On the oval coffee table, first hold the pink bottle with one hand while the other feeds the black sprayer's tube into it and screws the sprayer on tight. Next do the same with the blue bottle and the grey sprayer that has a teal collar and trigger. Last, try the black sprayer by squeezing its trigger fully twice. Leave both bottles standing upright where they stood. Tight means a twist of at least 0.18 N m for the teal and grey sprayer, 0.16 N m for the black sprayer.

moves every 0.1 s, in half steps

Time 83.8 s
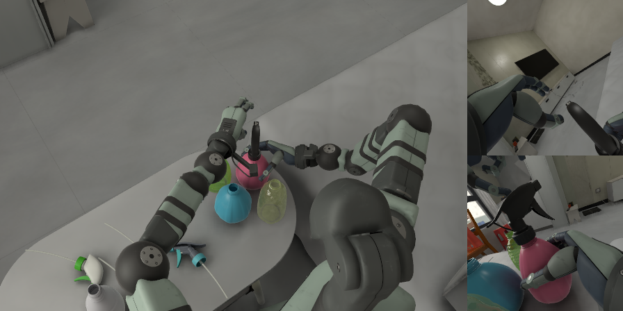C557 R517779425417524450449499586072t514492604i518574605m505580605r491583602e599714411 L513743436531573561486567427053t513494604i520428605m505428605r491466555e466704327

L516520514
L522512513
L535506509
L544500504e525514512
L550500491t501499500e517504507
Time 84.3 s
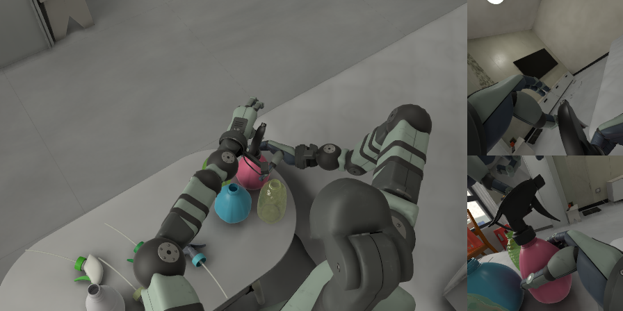C557 R517779425417524450449499586073t514491604i519574605m505579605r491583602e599714411 L520747439531573560486567427053t511494604i520428605m505428605r491466555e473708330

L548500477e506498503
Rt494536501 L538502459e487492494
L524504449t503501501e475484488
L504502446e466482483
L483500449t502503500
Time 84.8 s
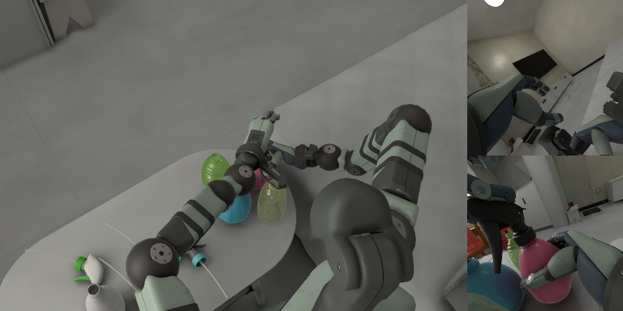C557 R517779425416524451449499586072t514491604i519574605m505579605r491583602e599714411 L528747429531573560486567427050t513491605i520428605m505428605r491466555e469705328

L464500458t501503500
L454500471
L449500490t499502500
L448500509
L453500528t498501500
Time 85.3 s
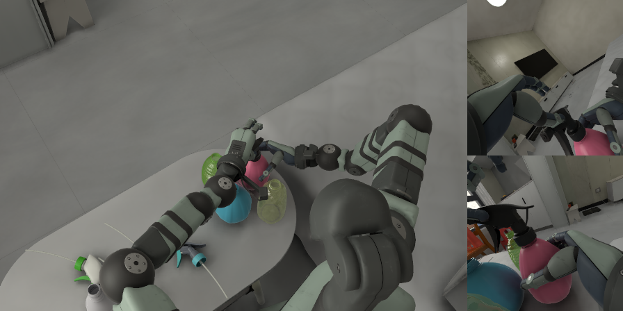C557 R517779425417524450449499586072t514491604i519574605m505579605r491583602e599714411 L517747423531573560486567427053t515494605i520428605m505428605r491466555e460702323

L466500539
L485500548t497500499
L503500551t496499499
L522500546t497498499
L537500538t498497500
